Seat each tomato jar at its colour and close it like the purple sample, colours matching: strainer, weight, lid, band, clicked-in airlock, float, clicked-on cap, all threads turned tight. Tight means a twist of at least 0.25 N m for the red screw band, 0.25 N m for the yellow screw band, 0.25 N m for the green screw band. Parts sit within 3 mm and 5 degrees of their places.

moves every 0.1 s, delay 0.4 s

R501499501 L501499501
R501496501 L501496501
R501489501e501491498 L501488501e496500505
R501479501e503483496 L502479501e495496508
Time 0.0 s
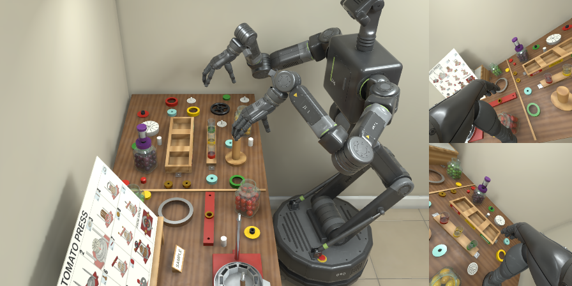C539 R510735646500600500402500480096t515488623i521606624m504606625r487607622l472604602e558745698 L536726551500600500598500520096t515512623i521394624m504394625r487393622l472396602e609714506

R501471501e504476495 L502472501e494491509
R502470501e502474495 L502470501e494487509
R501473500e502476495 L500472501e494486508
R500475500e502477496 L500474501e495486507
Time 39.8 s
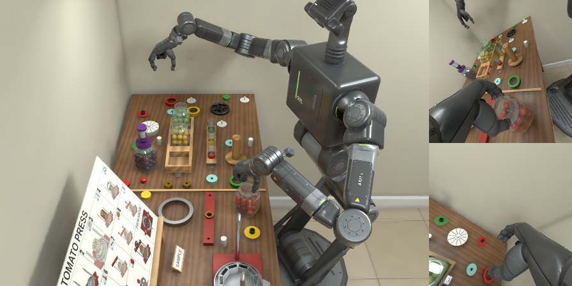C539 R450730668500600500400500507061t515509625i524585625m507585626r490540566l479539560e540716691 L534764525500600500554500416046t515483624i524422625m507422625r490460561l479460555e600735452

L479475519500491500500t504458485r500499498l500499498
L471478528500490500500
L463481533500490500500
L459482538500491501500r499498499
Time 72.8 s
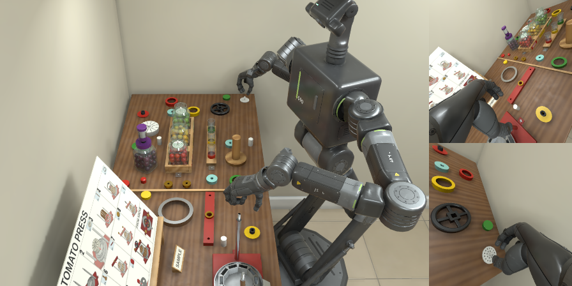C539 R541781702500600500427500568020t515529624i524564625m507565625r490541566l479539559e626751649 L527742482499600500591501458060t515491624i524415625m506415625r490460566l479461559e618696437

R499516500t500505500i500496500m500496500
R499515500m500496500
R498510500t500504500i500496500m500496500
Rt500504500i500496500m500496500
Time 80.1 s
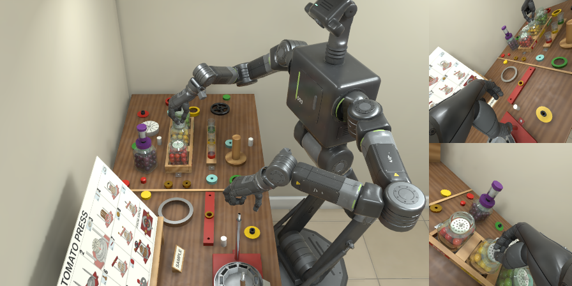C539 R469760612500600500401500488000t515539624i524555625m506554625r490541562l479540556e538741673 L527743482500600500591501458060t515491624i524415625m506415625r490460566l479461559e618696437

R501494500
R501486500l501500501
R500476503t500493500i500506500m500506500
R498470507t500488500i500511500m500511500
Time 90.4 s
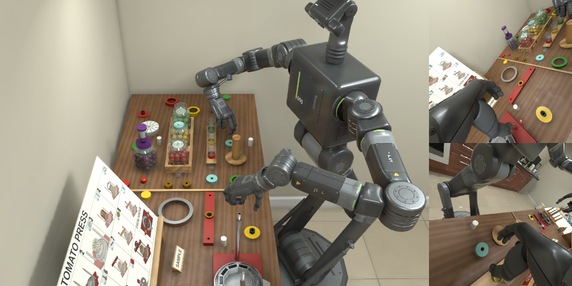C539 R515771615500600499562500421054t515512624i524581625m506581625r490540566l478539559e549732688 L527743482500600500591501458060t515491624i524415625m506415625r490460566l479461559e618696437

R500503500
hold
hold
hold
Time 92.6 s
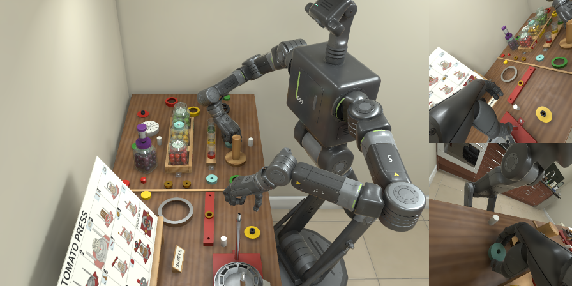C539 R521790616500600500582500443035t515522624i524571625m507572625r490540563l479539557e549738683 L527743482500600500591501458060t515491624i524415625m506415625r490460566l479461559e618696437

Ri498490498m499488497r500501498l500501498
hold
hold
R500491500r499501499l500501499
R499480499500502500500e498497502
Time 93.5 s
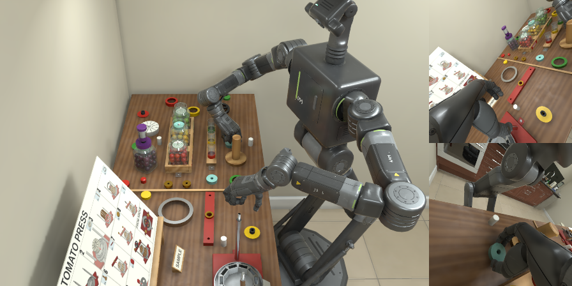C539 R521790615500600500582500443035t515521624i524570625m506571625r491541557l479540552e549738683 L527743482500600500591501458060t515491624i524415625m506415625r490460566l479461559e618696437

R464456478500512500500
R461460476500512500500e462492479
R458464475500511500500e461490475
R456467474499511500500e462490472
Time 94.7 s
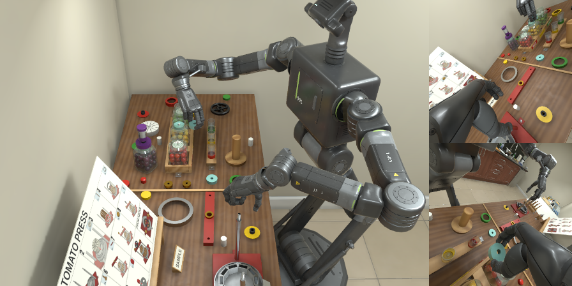C539 R483748592501600500549500413035t515521624i524571625m506571626r490542556l478542551e516729662 L527743482500600500591500458060t515491624i524415625m506415625r490460566l479461559e618696437

R498513500
R500506501
hold
R501500500
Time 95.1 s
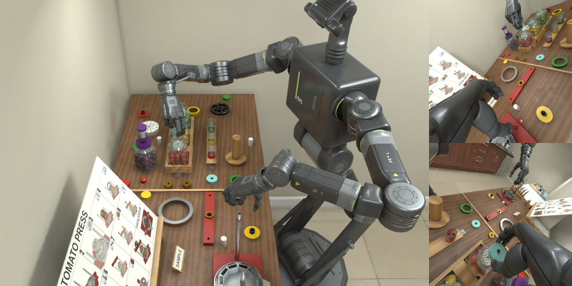C539 R469750584501600501532500405035t515521624i524571625m506571626r490542556l478542551e512729653 L527743482500600500591500458060t515491624i524415625m506415625r490460566l479461559e618696437

hold
hold
hold
hold
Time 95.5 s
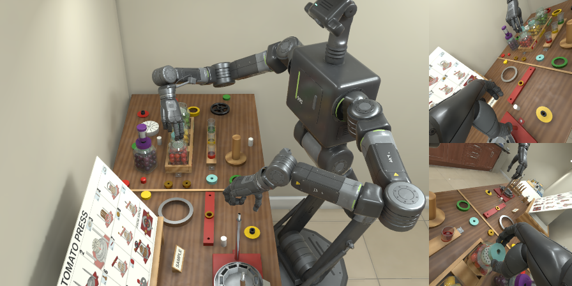C539 R469754584500600500528500404035t515521624i524571625m506571626r490542556l478542551e513731654 L527743482500600500591501458060t515491624i524415625m506415625r490460566l479461559e618696437

hold
R502498502
Rt500521495r500501500
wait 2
R501501500
R501503500
R501506500
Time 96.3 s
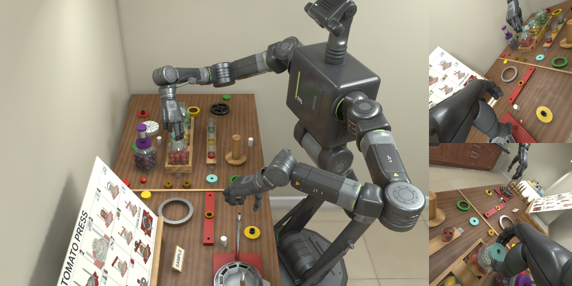C539 R469754584500600500528500404035t515521624i524571625m506571626r490542556l478542551e513731654 L527743482500600500591501458060t515491624i524415625m506415625r490460566l479461559e618696437

R501507501
R501506501
R501504501t501516496i500492498m500491497
R501500501t500506499i500497499m500497499
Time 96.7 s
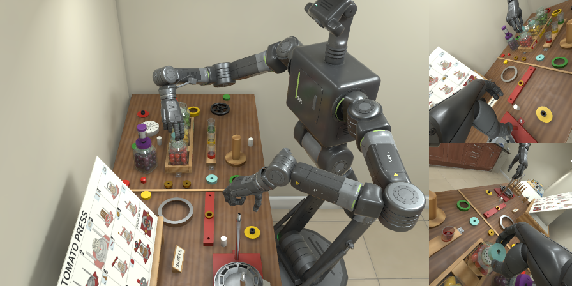C539 R469755584500600500528500404035t514521624i524570625m506572626r490543556l478542551e513731654 L527743482500600500591501458060t515491624i524415625m506415625r490460566l479461559e618696437

Rt500499500i500501500m500501500
Rt500499500i499502500
Rt500499500i499502500m500502500
Rt500498500i500502500m500502500
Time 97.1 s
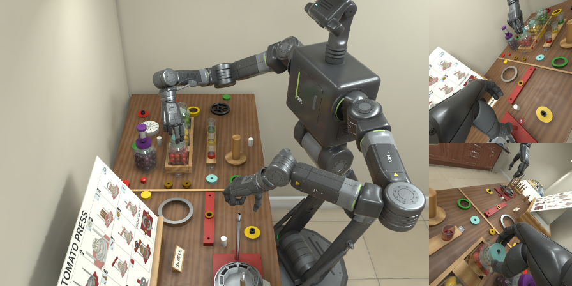C539 R469757584500600500528500404035t514521624i524570625m506572626r490543556l478542551e514732654 L527743482500600500591501458060t515491624i524415625m506415625r490460566l479461559e618696437

Rt500495500i500506500m500506500r500499501l500499501
Rt501495500i500506500r500497503
Rt501497500r500498506l501498505
R501496500i500502500l501499503
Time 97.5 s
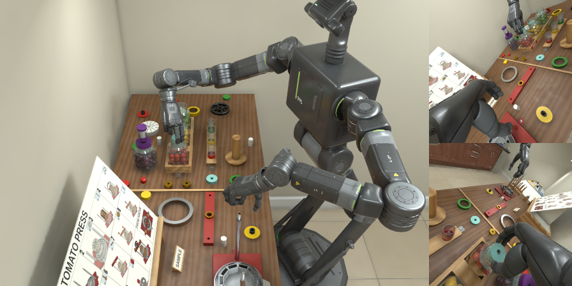C539 R469757584500600500528500404039t514519624i523572625m506574626r490543556l478542551e514732654 L527743482500600500591501458060t515491624i524415625m506415625r490460566l479461559e618696437

R501488500500501500500r500500503l501499506
R504482499500502500500t500498500i500503500m500502499r500500502
R510482495500505500500r500500502l500499504
R519489488500506500500r500500502
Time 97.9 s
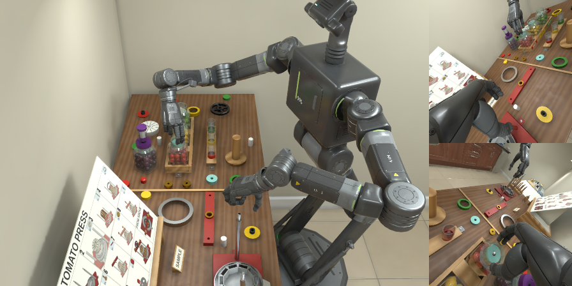C539 R469757584500600500528500404050t515514624i523578625m506579626r490540559l478541553e514732654 L527743482500600500591501458060t515491624i524415625m506415625r490460566l479461559e618696437

R529502480500507500500r500500502
R538514474500507500500r500500502
R542525472500507500500
R542532472500507500500
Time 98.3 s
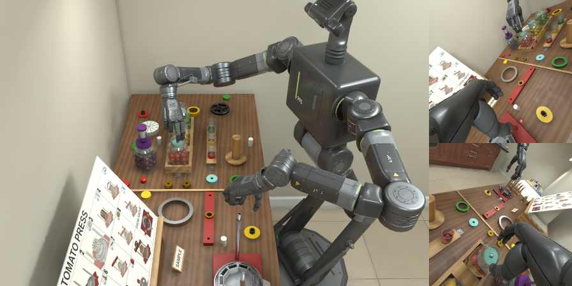C539 R470752583500600500525500403053t515513624i524581625m506581625r490540563l479539558e513731655 L527743482500600500591500458060t515491624i524415625m506415625r490460566l479461559e618696437

R540538474500506500500
R536541476499506500500
R532543479499506500500
R526542483499507500500
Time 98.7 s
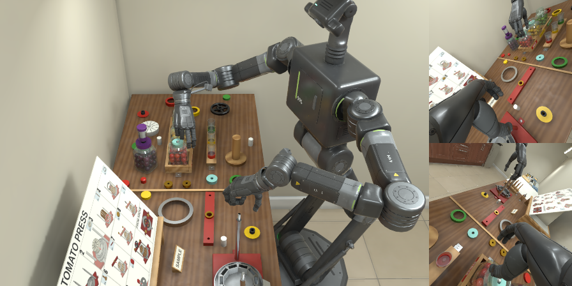C539 R483756574500600500516500401054t515512624i523581625m506581625r490540566l478539559e518736655 L527743482500600500591501458060t515491624i524415625m506415625r490460566l479461559e618696437

R518535489500506500500
R510524494500505500500
R503512498
R500505500
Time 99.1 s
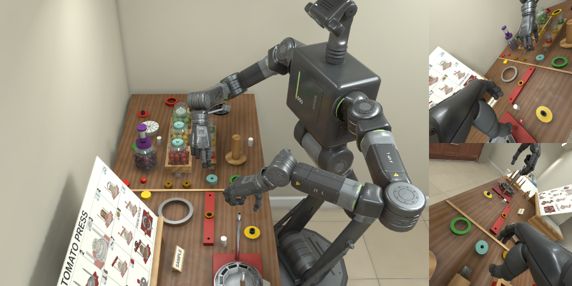C539 R496770565500600500508500400054t515512624i523582625m506581625r490540566l479539559e526745654 L527743482500600501591501458060t515491624i524415625m506415625r490460566l479461559e618696437

hold
hold
hold
hold
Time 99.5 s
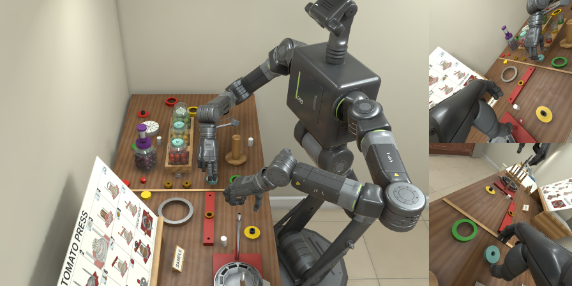C539 R502782561500600500501500400054t515512624i523582625m506581625r490540566l479539559e531750653 L527743482500600501591501458060t515491624i524415625m506415625r490460566l479461559e618696437

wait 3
R499505501
R499511501t500503500i500497500m500498500
R500515500t500505500i500495500m500496500
R501514500t500505500i500495500m500496500
R501510501t500504500i500495500m500496500
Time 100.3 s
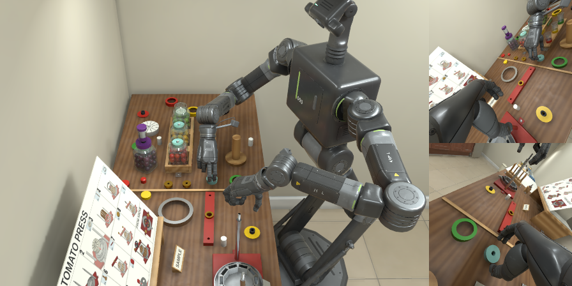C539 R502783561500600500501500400054t515512624i523582625m506581625r490540566l479539559e531750653 L527743482500600500591501458060t515491624i524415625m506415625r490460566l479461559e618696437

R501505501t500504500i500495500m500496500
R500501501t500504500i500495500m500496500
R500501501t500504500i500495500m500496500
Rt500499500i500501500m500496500
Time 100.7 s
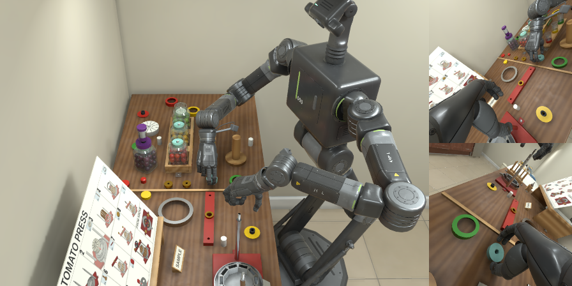C539 R502789561500600500501500400046t515517624i523577625m506578625r490540566l479539559e532752653 L527743482500600500591501458060t515491624i524415625m506415625r490460566l479461559e618696437

Ri500501500m500496501
Rt500505499i500497499m500499500
Rt501514498i499493499m500497499r500500498l500501498
Rt501514498r500500497l501500497
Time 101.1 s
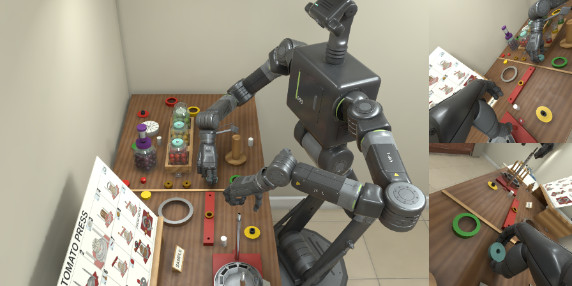C539 R502790561500600500501500400038t515519625i524573626m506573625r490540566l479539559e533752653 L527743482500600501591501458060t515491624i524415625m506415625r490460566l479461559e618696437

R500494501t501516497i499492499m500495498l501501497
R501485501t501514497m500494498r500500497l501501497
R499475504500505500500t501515497i499490498m500493498r500500497
R496468511500512500500r500500497l500500498
R491465523500517500500r500500497l500500498
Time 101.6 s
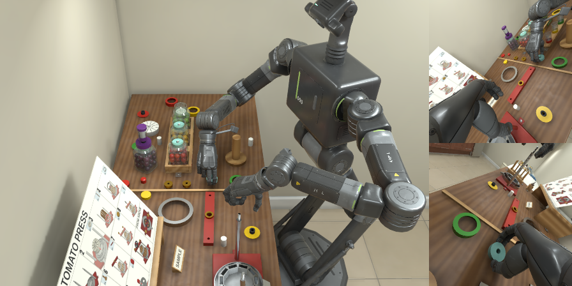C539 R502790561500600500501500400036t515521624i523572625m506572625r490540564l479539558e533752653 L527743482500600500591501458060t515491624i524415625m506415625r490460566l479461559e618696437

R487463534500518500500t501516497m500493498l500500498
R483465542500517500500t502518496i499489498m500492498r500501497l500501498
R481466546500515500500t502521495i499488497m500491497l500501498
R481470548500513500500t502522494m500490497e507477535
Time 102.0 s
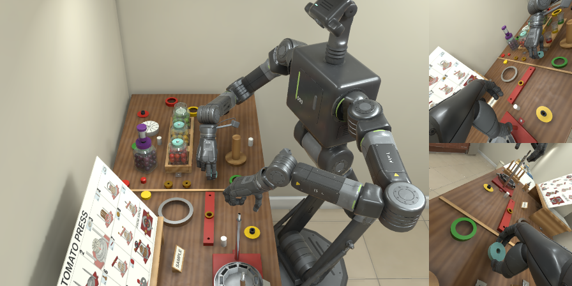C539 R501782562500600500494500400036t515521624i524572625m506572625r490540561l479540555e532750655 L527743482500600501591501458060t515491624i524415625m506415625r490460566l479461559e618696437

R480472549500513500500r499501499l500501499
R480474550500512500500
R479475551500512500500
R479478551501512500500t502521495r500502499
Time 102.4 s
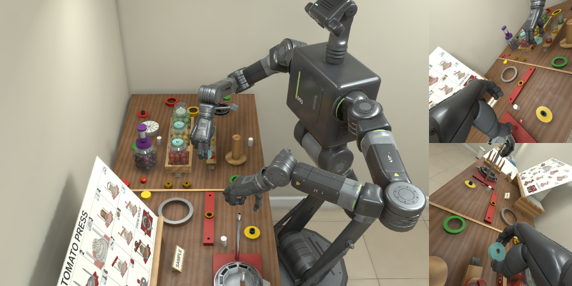C539 R495769577500600500471500404035t515521624i524572625m506571625r491541557l479541552e533743667 L527743482500600501591501458060t515491624i524415625m506415625r490460566l479461559e618696437

R478480552501512500500e516470528
R479482551500512500500
R478483552500513500500
R478487552500514500500t502515497i499491498m499494498
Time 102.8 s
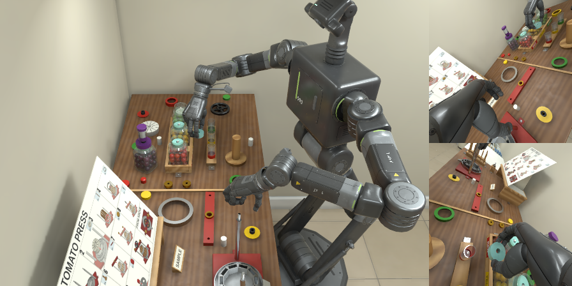C539 R487758596500600499456499410035t515522624i524572625m507571625r490542556l478542551e537732681 L527743482500600501591501458060t515491624i524415625m506415625r490460566l479461559e618696437

R478490554501515500500e517492511
R480496550501517500500t502516496m500493498
R482503544501519500500t502519496i499490498m500492498
R486509532500518500500t502521495i498489498m500491497
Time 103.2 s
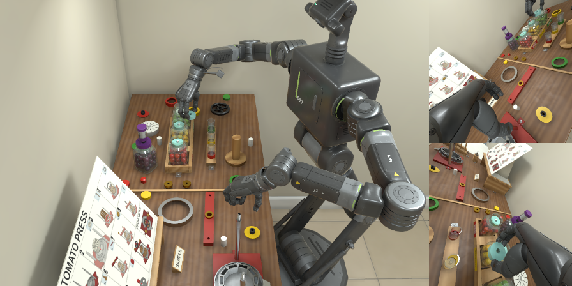C539 R479751616500600499441499419035t515521624i524572625m507571625r490543556l478542551e544720691 L527743482500600500591501458060t515491624i524415625m506415625r490460566l479461559e618696437

R492513519500515500500t502522495i498488498
R496512508501510500500
R499507502501505500500t502519495i499489497m500492497
R500502499t501515497i499491498m500494498
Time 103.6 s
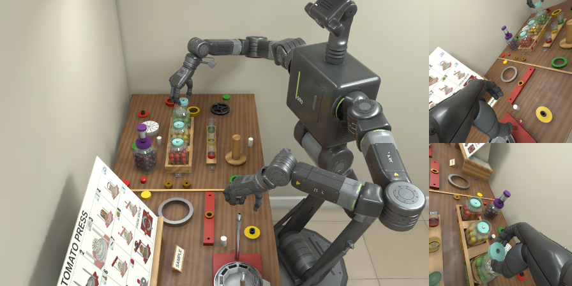C539 R471749634500600500427500432035t515521624i524572625m506571625r490543556l478542551e550720694 L527743483500600500591501458060t515491624i524415625m506415625r490460566l479461559e618696437

hold
hold
hold
hold
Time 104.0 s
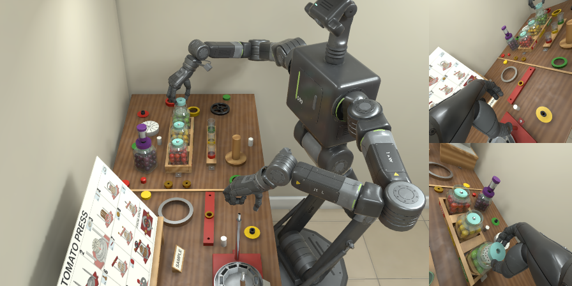C539 R468754642500600500415500447035t515521624i524572626m506571625r490543556l478542551e553723694 L527743483500600500591501458060t515491624i524415625m506415625r490460566l479461559e618696437

hold
hold
R500500498
hold
R500499499
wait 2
R500502500499500499500
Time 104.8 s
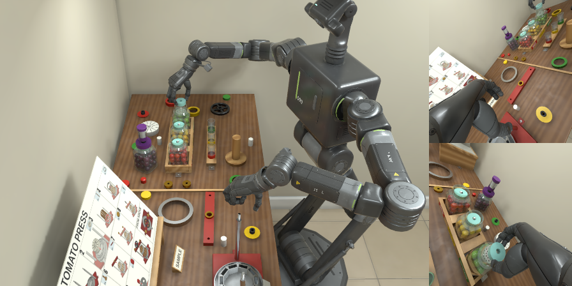C539 R468754641500600500415500447036t515521624i524572625m506571625r490543556l478542551e553723694 L527743483500600500591501458060t515491624i524415625m506415625r490460566l479461559e618696437

R499505501498500499500
R499507501498500499500
R499507500
R500506499
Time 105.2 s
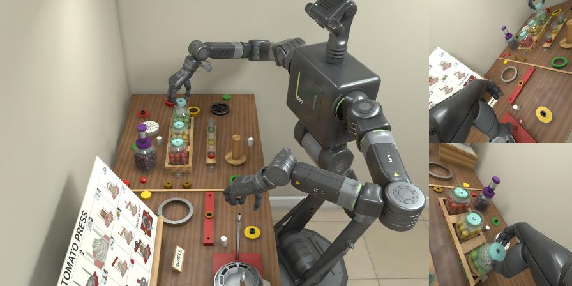C539 R468754641500600500415500447036t515521624i524572625m506571625r490543556l478542551e553723694 L527743483500600500591501458060t515491624i524415625m506415625r490460566l479461559e618696437

R500504499t501512498i499493499m500496499
R500501500t500504500i500498500m500498500
R500499500t500499500i500501500m500501500
Rt500499500m500502500
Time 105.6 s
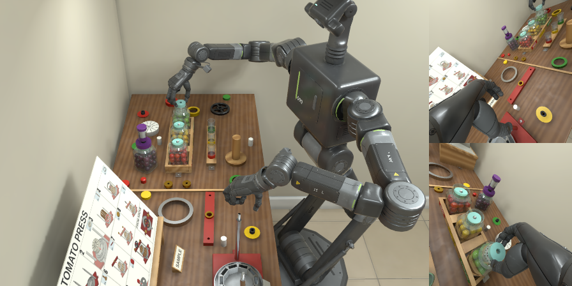C539 R468757641501600498415500447036t515521624i524572625m506571625r490543556l478542551e553724693 L527743483500600500591501458060t515491624i524415625m506415625r490460566l479461559e618696437

R500499500t500499500i500502500m500502500
Rt500498500i500503500m500503500
Rt500495500i500506500m500506500r500499501l500499501
Rr500499502l500500503
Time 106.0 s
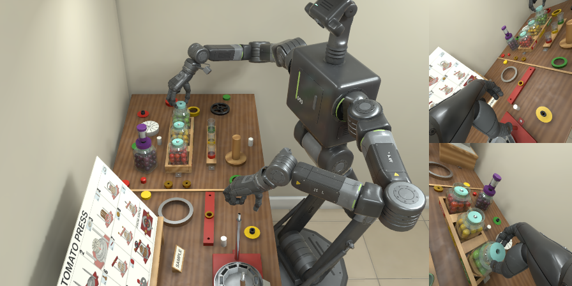C539 R468758641501600498415500447037t515520625i524572626m506571625r490543556l478542551e554725693 L527743482500600500591501458060t515491624i524415625m506415625r490460566l479461559e618696437

Rr500498506l500499504
Rt500499500r500499504l501497504
R500496499r500499507l501498505
R500489499500501500500r500499505
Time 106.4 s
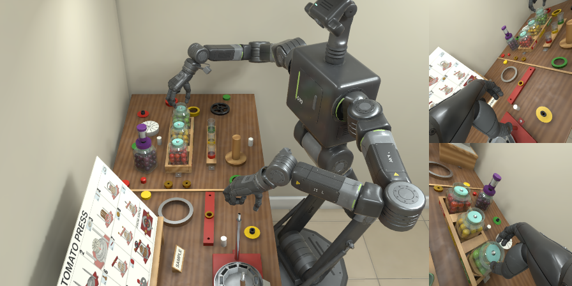C539 R468758641501600498415500447042t515518625i524575626m506574625r490543556l478542551e554725693 L527743483500600500591501458060t515491624i524415625m506415625r490460566l479461559e618696437

R498483501500504500500t500505500i500496500m500497501r500499504l500500503
R491483506500510500500t500511500i500490500m500491501
R481489512500515500500t500504500i500498500m500499500
R468499519501518500500i500498500m500498500
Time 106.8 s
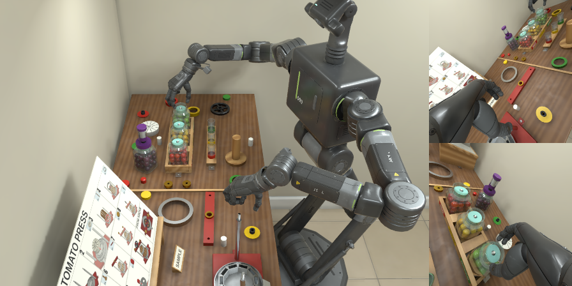C539 R468757641501600498415500447050t515514625i524579626m506579625r490541562l479539556e553725693 L527743483500600500591501458060t515491624i524415625m506415625r490460566l479461559e618696437

R459508524501518500500t500504500i500496500m500495500
R455516527501516500500t501506499i499495499m500496499
R454521528501515501500t500501500i500498500m500498500
R455525527501514501500t500502500i500498500m500499500
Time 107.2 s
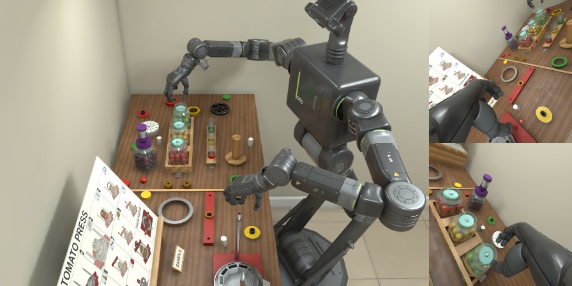C539 R465752643501600498410500457037t515521625i524573626m506573626r490540566l478539559e551722694 L527742482500600500591501458060t515491624i524415625m506415625r490460566l479461559e618696437

R456528526501513501500t500509498i500495499m500495499r500500499l501500499
R457531525501513501500t500501500i500499500m500499500r500501500l501500500
R459533524501514501500t500499500m500499500r500500501
R463535521501516501500r500500501l500500501
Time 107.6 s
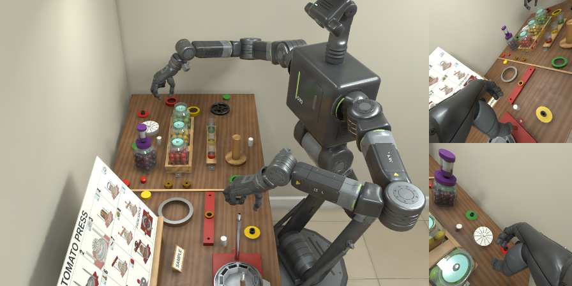C539 R448757654501600499403501478031t515524624i523569625m506570625r490540566l478539559e542720690 L527743483500600500591501458060t515491624i524415625m506415625r490460566l479461559e618696437

R469534517501516501500
R480529511501515501500
R489521506501512500500
R496511502501507500500
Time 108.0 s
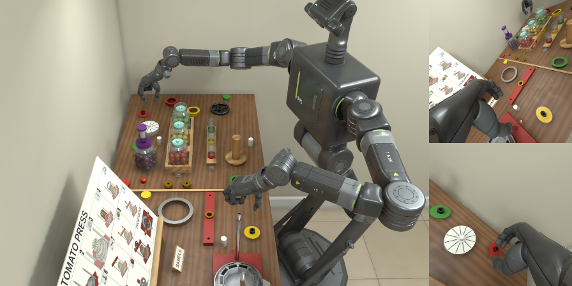C539 R431769664500600499400500496027t515526624i524568625m506568625r490540566l479539559e532727680 L527743483500600500591500458060t515491624i524415625m506415625r490460566l479461559e618696437

R499504501
R501500500
hold
R501499499
